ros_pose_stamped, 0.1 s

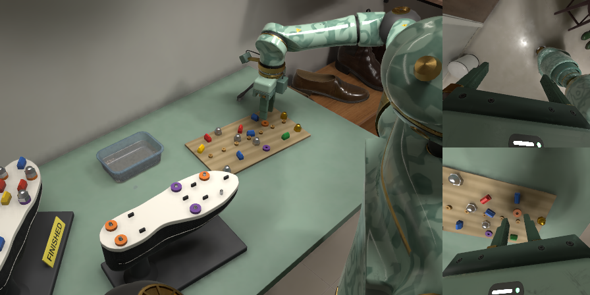R 371 -537 57, 0 1 -100, -25 -97 -1, 32. L 202 579 301, 0 0 -100, 0 -100 0, 110. Base. Camera 273 466 787, 16 -74 -66, -97 -23 2
right_pose: {position: {x: 0.3710, y: -0.5368, z: 0.0567}, orientation: {x: -0.992, y: 0.124, z: 0.000, w: 0.006}}
right_gripper: {position: 0.0315}
left_pose: {position: {x: 0.2018, y: 0.5792, z: 0.3008}, orientation: {x: 1.000, y: 0.000, z: 0.000, w: 0.000}}
left_gripper: {position: 0.1100}
base: {forward: 0.0000, left: 0.0000, turn_left: 0.000}

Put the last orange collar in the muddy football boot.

right_pose: {position: {x: 0.3713, y: -0.5394, z: 0.0469}, orientation: {x: -0.992, y: 0.124, z: -0.001, w: 0.004}}
left_pose: {position: {x: 0.2020, y: 0.5796, z: 0.3005}, orientation: {x: 1.000, y: 0.000, z: 0.000, w: 0.000}}
base: {forward: -0.0001, left: -0.0001, turn_left: 0.000}
